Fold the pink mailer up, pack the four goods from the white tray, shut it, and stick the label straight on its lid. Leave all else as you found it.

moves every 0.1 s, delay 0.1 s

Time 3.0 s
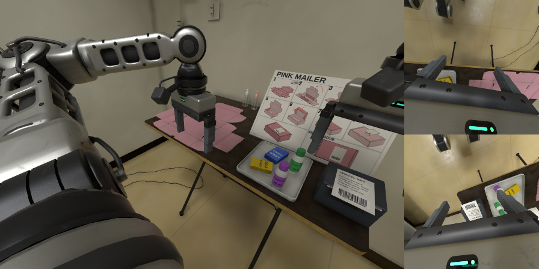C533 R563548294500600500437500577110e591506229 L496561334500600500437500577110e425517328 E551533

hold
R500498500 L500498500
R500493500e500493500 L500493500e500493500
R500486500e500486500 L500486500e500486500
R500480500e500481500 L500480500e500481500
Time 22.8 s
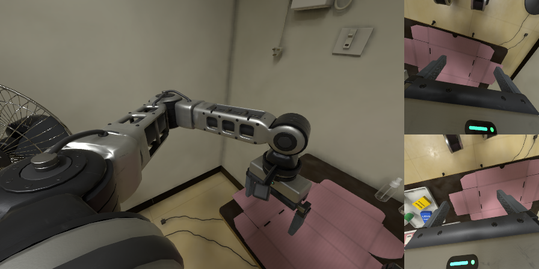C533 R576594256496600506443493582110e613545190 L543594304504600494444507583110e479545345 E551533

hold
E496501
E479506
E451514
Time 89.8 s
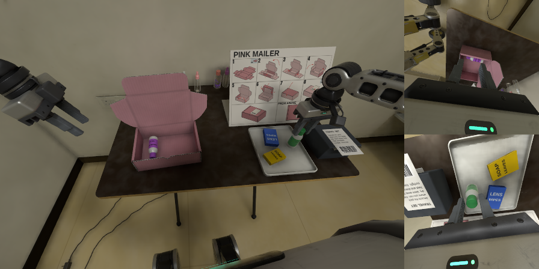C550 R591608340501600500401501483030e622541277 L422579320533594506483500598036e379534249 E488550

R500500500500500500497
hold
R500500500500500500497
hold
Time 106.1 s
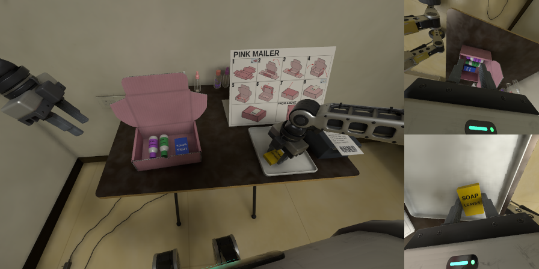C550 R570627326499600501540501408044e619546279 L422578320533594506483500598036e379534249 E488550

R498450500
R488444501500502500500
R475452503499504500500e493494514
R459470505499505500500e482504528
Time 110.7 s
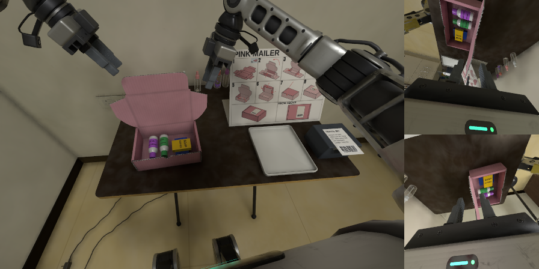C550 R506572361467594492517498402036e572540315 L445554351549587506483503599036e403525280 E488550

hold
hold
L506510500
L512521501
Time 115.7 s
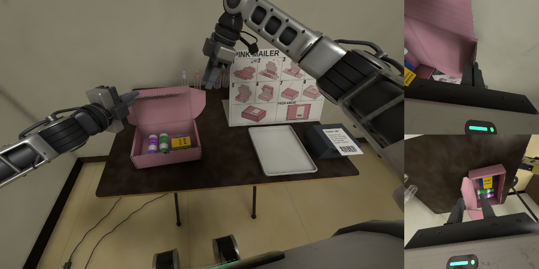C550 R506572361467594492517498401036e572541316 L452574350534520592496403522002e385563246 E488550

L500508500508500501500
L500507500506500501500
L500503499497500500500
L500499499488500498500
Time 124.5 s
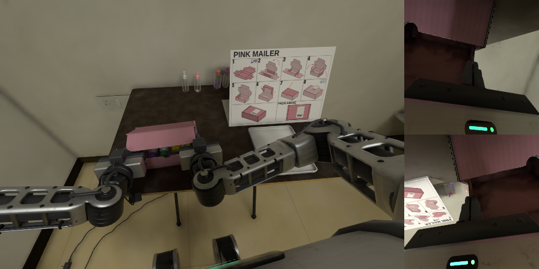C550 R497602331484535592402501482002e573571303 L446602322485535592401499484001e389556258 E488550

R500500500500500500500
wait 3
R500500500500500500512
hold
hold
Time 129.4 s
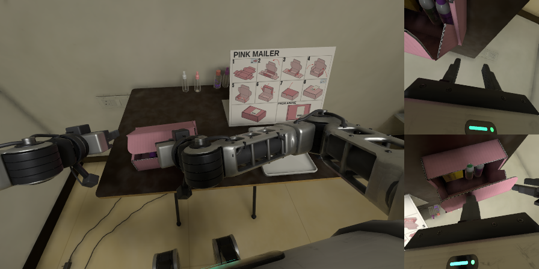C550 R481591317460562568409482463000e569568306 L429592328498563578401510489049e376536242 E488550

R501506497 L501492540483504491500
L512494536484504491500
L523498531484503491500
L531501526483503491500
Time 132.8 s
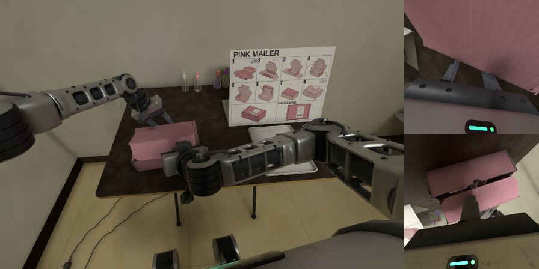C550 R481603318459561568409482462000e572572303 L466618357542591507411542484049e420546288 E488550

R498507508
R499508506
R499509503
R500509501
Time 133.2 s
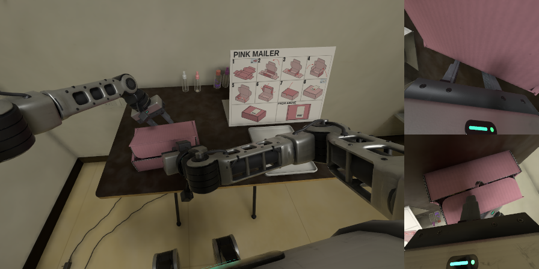C550 R480606320459561568409482462000e572572303 L466618357542591507411542484049e420546288 E488550

R500509500
hold
R500502500
R501498492
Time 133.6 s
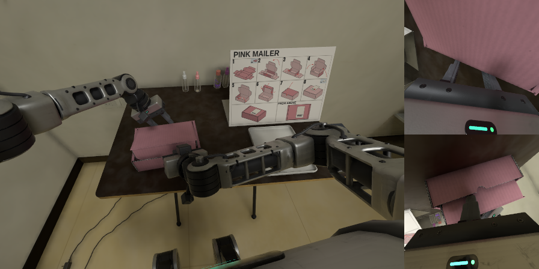C550 R480608319459562568409482462000e572574302 L466618357542591507411542484049e420546288 E488550

R502497485e498502499
R502497488
hold
hold
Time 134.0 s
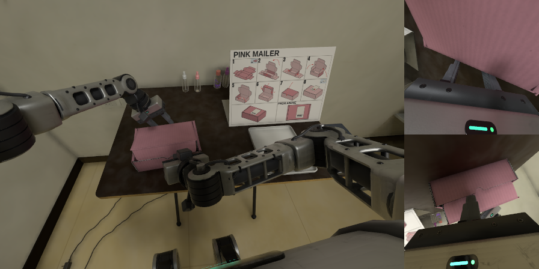C550 R481608315459562568409482462000e572574301 L466618356542591507411542484049e420546288 E488550

hold
R526502502502498497500 L498479504
R553504504505496493500e552482493 L497458506500500501530
R565504505509493489500e560474489 L499449501499500505500
R563503505512491485500e557471484 L502452492498500509500
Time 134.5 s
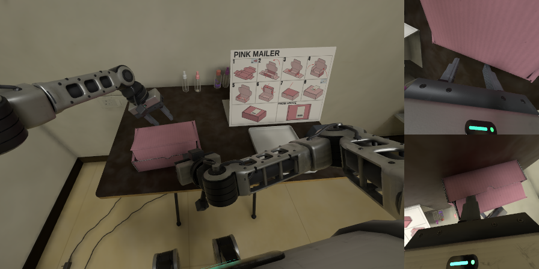C550 R493609316461561569410488459000e583571299 L465609358541591507411542484070e419541288 E488550

R562502506513490483500e555468478 L504460479498500512500
R563501507513490483534e553465471 L507471466497499514500
R563499508513491483500e550464465 L508488457497499515500
R562498508512491483500e546462458 L509502454497499515500
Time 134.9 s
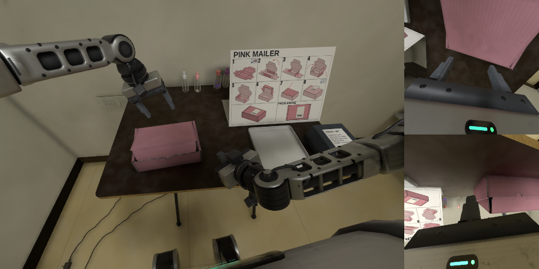C550 R520609318464557574417518446003e608557290 L467592349525597505405525482079e415526287 E488550

R562497505512490483500e540461451 L510510451496499515500
R563497501513490483500 L509512454496500514500
R563495496513491483500 L505519472498500509500
R563494491513491483500 L502526491
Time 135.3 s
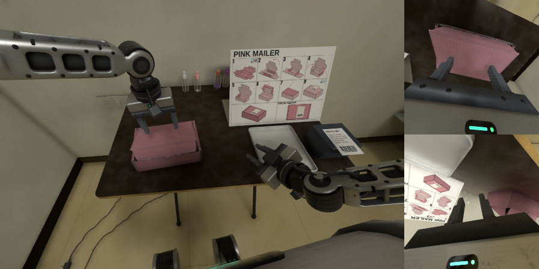C550 R547608320466551579435548442034e625540269 L471594329503600500402503480079e415518286 E488550

R562494488513490483500 L501529499
R561494486513490483500 L500528500e505512504
R561493485513490484500 L500523501
R560494485513490484500 L500517501
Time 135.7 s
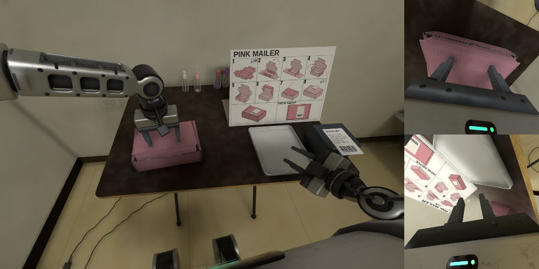C550 R575605315467543584459573446034e630524247 L471605326500600500402500480079e417523288 E488550

R560494486513490483500 L500514501
R560494489513490483500 L500512500
R561497494512490484500 L500508501
R562501499511491486500e502507506 L500500502
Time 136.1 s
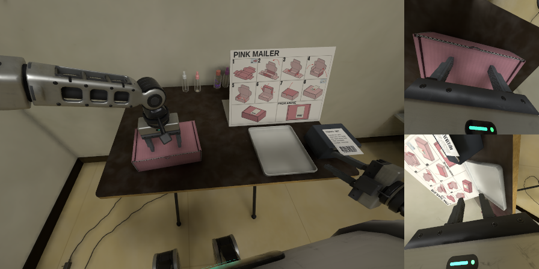C550 R601603309464536586487589457034e629515239 L471612327500600500402500480079e418526289 E488550

R561505505507495491500 L499483507
R557506509 L497464514
R535504506 L494462528
R512501503 L492473537
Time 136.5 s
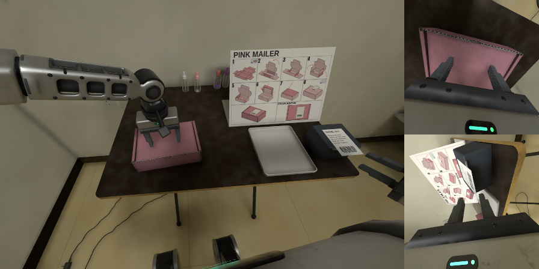C550 R628605310461532586503594466034e630520244 L471605330500600500402500480079e418523288 E488550

L495487526
L498496509
L500500501
hold
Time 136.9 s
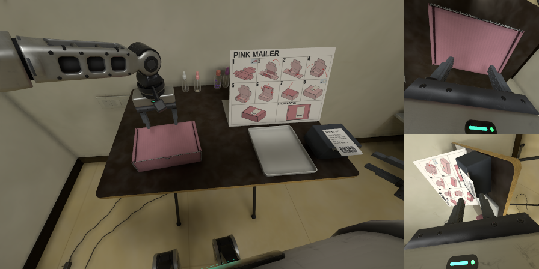C550 R631605311461532586503594466034e630521245 L469597340500600500402500480079e421523289 E488550

R499501503
R494505513
R490509523
R489510525
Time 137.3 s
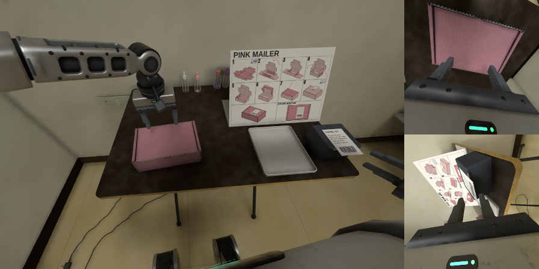C550 R630606313462532587503594466034e630522246 L469597340500600500402500480079e421523290 E488550

R491508521
R495504512
R498501503500500500500
R500500500
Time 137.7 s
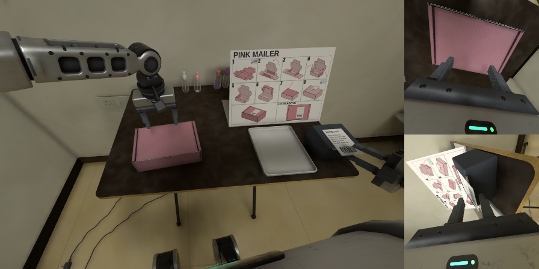C550 R626609322462532587503594466034e630525250 L469598340500600500402500480079e421523289 E488550

R500500500500500500466
hold
hold
hold
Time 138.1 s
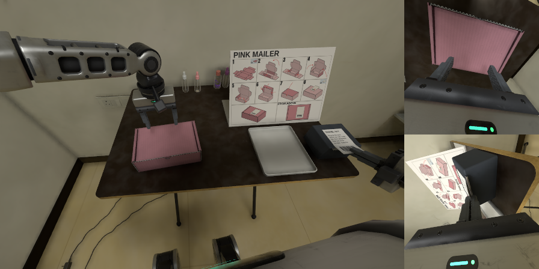C550 R626608322461531587503594467000e630525251 L469597340500600500402500480079e421523290 E488550

hold
hold
R501493496
R501484493
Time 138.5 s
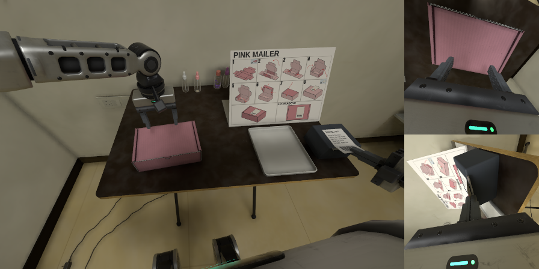C550 R626608322461531587503594467000e630525250 L469598340500600500402500480079e421523289 E488550

R501479489e499483479
R501479491e498484480 Le501497500
R501479492
R496481493
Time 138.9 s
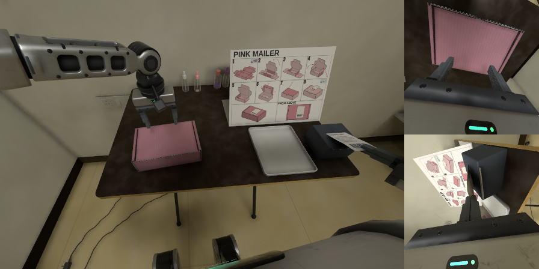C550 R626599318462532587503594466000e630518243 L469597340500600500402500480079e421522289 E488550

R474488500500499500500
R451495507501498500500
R439497510e500503491
R438497510e501508492
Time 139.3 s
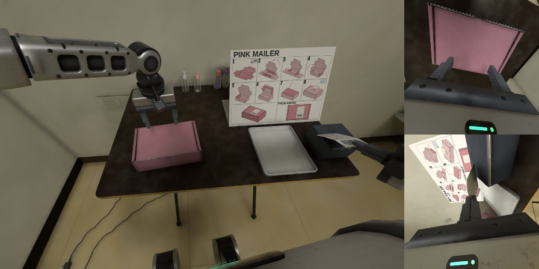C550 R612595319460532586503594467000e629514238 L469597340500600500402500480079e421522289 E488550

R438497510500498500500e502512498
R438498510e503516504
R438498510e503521512
R438498510501498500500
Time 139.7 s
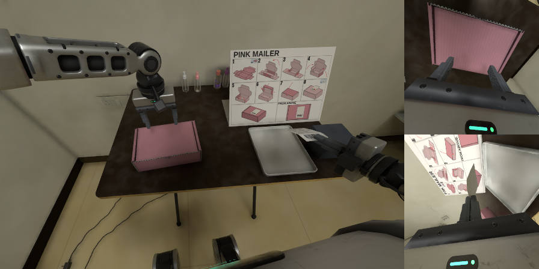C550 R585593324459531586503594467000e630519237 L469597340500600500402500480079e421522289 E488550

R438498510
R439499509500499500500
R439500507500499500500
R438500506500498500500
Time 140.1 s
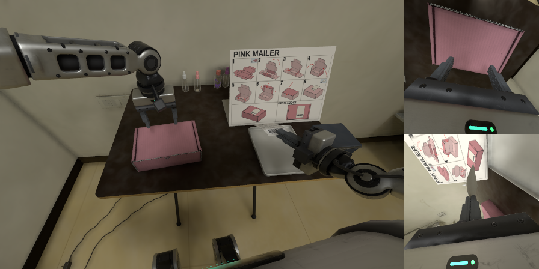C550 R558592328457530585504595468000e630528251 L469597340500600500402500480079e421521289 E488550

R438500504
R438500503501499499500e469532564 L500500502499500500460
R438501502501499499500 L501498510497500500460
R438501502500498500500 L503496518495500499461
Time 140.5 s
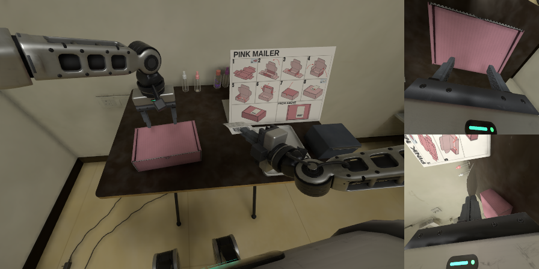C550 R530592330455530584505595469000e622542277 L469597341500600499402500480059e422522290 E488550

R437502500 L504495522494500498500
R438501499501499500500e442528543 L504494522494500499500
R441501497501499500500e443524534 L503495520495500499500
R446501496500498500500e446519524 L503495519496500499500
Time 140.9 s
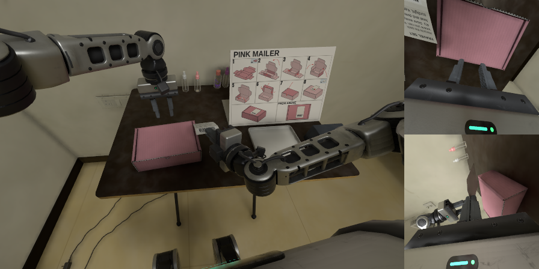C550 R503593330454529584505595470000e599555299 L470595350502599490402500480035e433526293 E488550

R449502493e449518517 L502496514497500499500
R451502491500499500500e450517511
R461502492501499500500e460513506
R475501494
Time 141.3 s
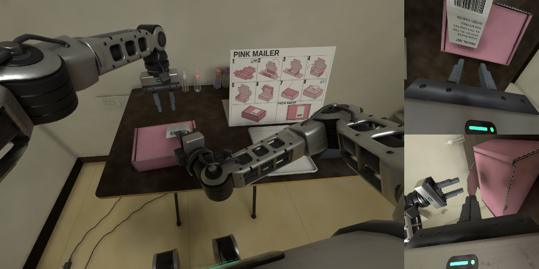C550 R481594326452529583506595470000e576564307 L471593355504599486402501480035e445530295 E488550

R488501497
hold
hold
R501501500
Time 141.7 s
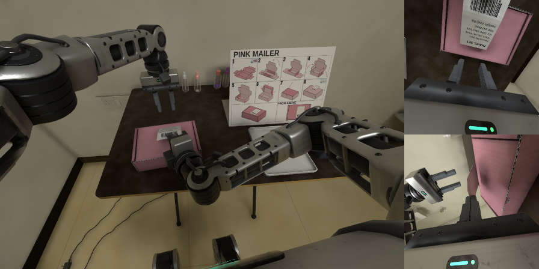C550 R477594326452529583506595471000e569566307 L471593355503599486402501480035e445530295 E488550

R500508500
R500517500
R500521500
R500520500 L500502499
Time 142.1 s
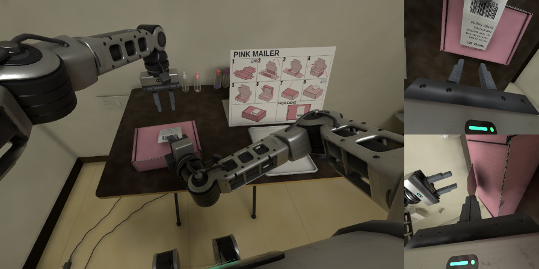C550 R477599326452529583506595470000e569568306 L471593355503599486402501480035e445530295 E488550

R500518500 L501510493502500501500
R500516500e498504498 L502519487505500502500
R500513499 L503524483507500502500
R500507500 L505527480508500501500
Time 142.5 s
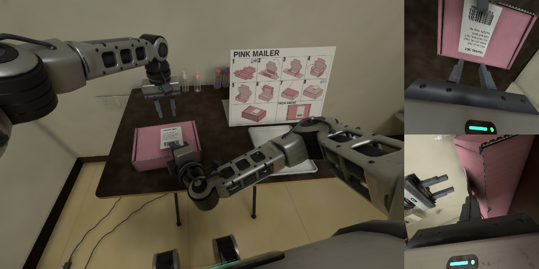C550 R477607326452529583506595471000e568571305 L471599351501600492402499480035e438529294 E488550

L505527481507500501500e479499495
L502521488504500500500e491502498
L500515496e499503501
L500514500e502507500
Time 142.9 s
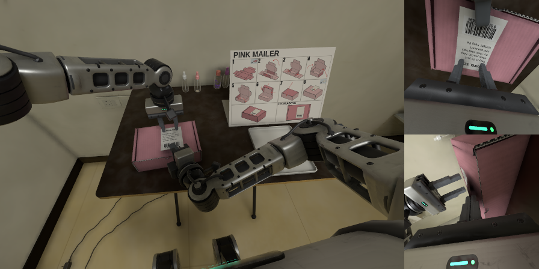C550 R477608325452529583506595471000e568571304 L473609345500600500402500480035e429530293 E488550

L501511500
hold
hold
hold
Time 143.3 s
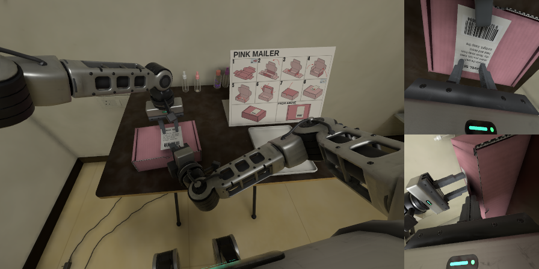C550 R477608326452528583506595471000e568571305 L473611345500600500402500480035e430531293 E488550

R500500500499500500514
hold
R500500499500500500500
hold
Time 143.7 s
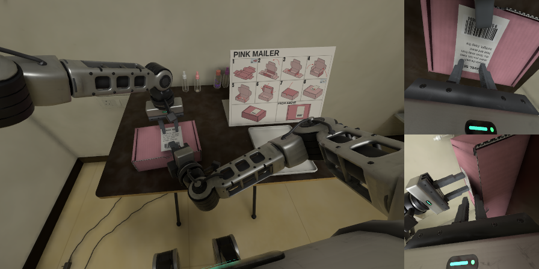C550 R477607326452529583506595470014e568571305 L473611345500600500402500480035e430531293 E488550

R500501501
hold
R502500499
R505497492
R508495486
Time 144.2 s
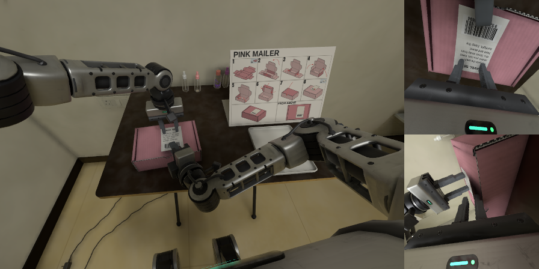C550 R478607325452529583506595470014e568571304 L473611345500600500402500480035e430531293 E488550

R509494484
R514493489
R524489500e523487502
R532485510500500500540 L501504498
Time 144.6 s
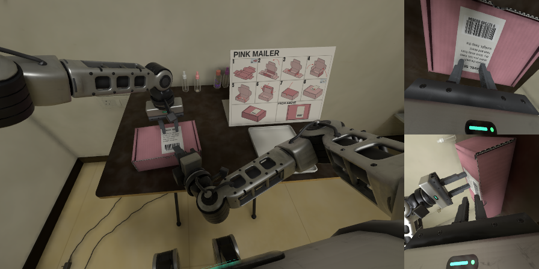C550 R483604319452529583506595470014e572572303 L473611345500600500402500480035e430531293 E488550

R534483514500500500540 L502496493
R535483514500500500540 L504491485
R535482513500500500510e541472493 L504492479
R535483513e539471489 L504501478
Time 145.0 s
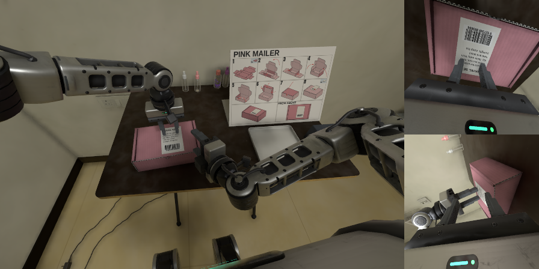C550 R498597325452529583506595470060e588562302 L474609340500600500402500480035e428529292 E488550

R535484513e539472484 L502511488
R530486511e533477483 L501515497
R516492506 L500509500
L501503497
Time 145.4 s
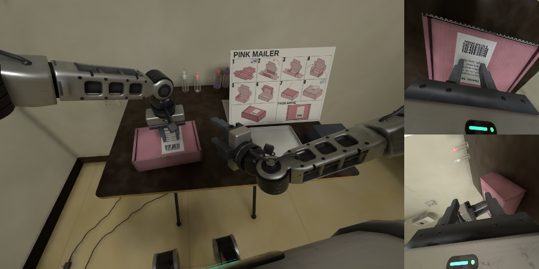C550 R512590330452529583506595470060e604551297 L474612336500600500402500480035e425528292 E488550

L502495492
L503489484
L504491478
L504502478
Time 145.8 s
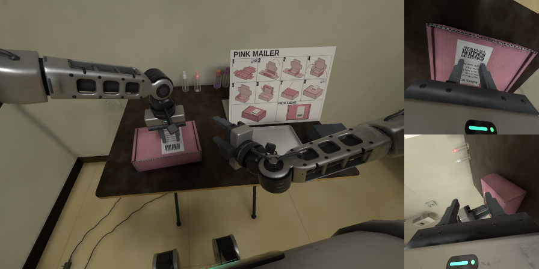C550 R512590329452529583506595470060e605550296 L475609331500600500402500480035e424526291 E488550

L503512488
L501515497e504506502
L500510500
L500499500
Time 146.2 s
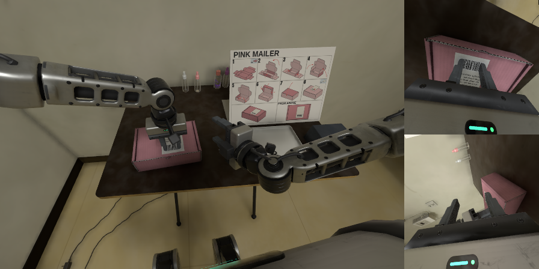C550 R512590330452529583506595470060e605550296 L476612327500600500402500480035e422526291 E488550

L499479500
L494460498
L482456494e479471487
L470467490500500500524
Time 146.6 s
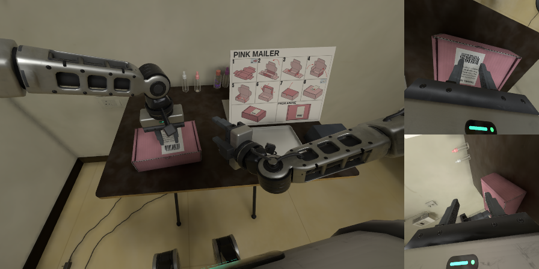C550 R512590329452529583506595470060e605550296 L474601326500600500402500480035e420521289 E488550

L460479487
L454487485
L452490484
L453491484e466493469
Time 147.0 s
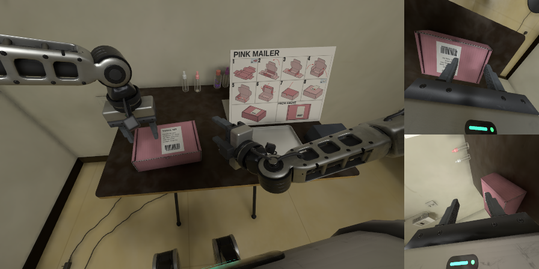C550 R512590329452529583506595470060e606550296 L457592320500600500402501480059e405514279 E488550

L453491484
L460493486
L478497492
hold
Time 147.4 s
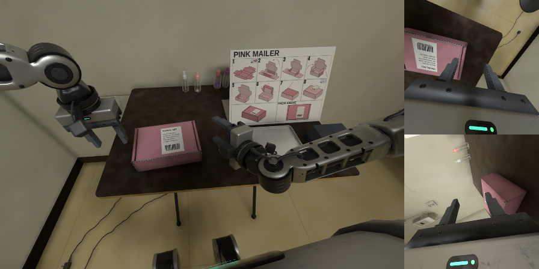C550 R512590329452529583506595470060e606550296 L438588314501600500402501480059e391512265 E488550

L501500501
hold
hold
hold
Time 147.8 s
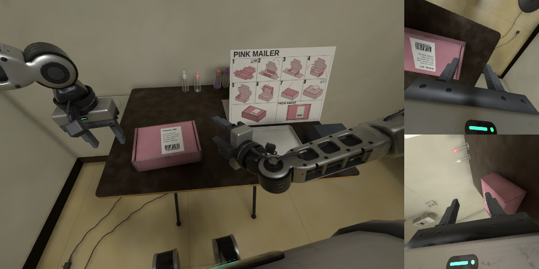C550 R512590329452529583506595470060e606550296 L438588314500600500402500480059e390512264 E488550

hold
hold
hold
hold
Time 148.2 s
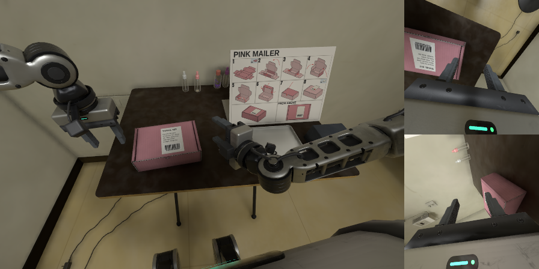C550 R512590329452529583506595470060e605550295 L438588314500600500402500480059e390512264 E488550

hold
